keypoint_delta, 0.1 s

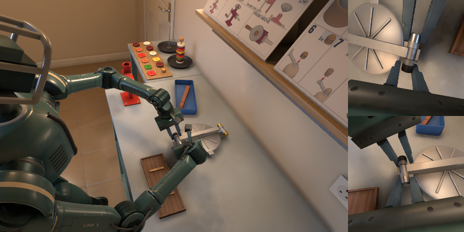R 70 787 697, -19 65 74, 92 -15 37, 19. L 47 794 764, 34 94 -5, -89 30 -35, 25. Base. Camera 841, 3 66 75, 100 -5 0

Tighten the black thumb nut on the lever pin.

R500500501517497506483503493 L498513499506499504498501501 B500500500
